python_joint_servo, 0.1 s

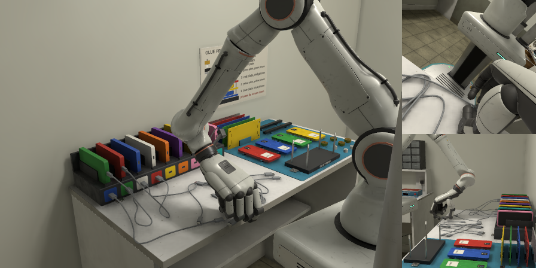R joints -22 33 112 -152 -89 33, 386 111 -3, -3 -7 -100, -97 -25 5, 6, tips 25 47 154, 25 86 157, 9 62 105, -14 57 94, -30 55 85. Torso joints 518. Base. Camera -317 684 572, 79 -51 -34, -55 -84 -2
arm.servo_j([-0.377, 0.574, 1.959, -2.646, -1.554, 0.578])
arm.gripper.move(0.006)
arm.move_thumb(0.025, 0.047, 0.154)
arm.move_index(0.025, 0.086, 0.157)
arm.move_middle(0.009, 0.062, 0.105)
arm.move_ring(-0.014, 0.057, 0.094)
arm.move_little(-0.030, 0.055, 0.085)
torso.move(0.518)
base.move(0.000, 0.000, 0.000)

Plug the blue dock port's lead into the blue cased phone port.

arm.servo_j([-0.377, 0.578, 1.958, -2.645, -1.554, 0.577])
arm.gripper.move(0.002)
arm.move_thumb(0.024, 0.048, 0.155)
arm.move_index(0.026, 0.081, 0.157)
arm.move_little(-0.030, 0.056, 0.084)
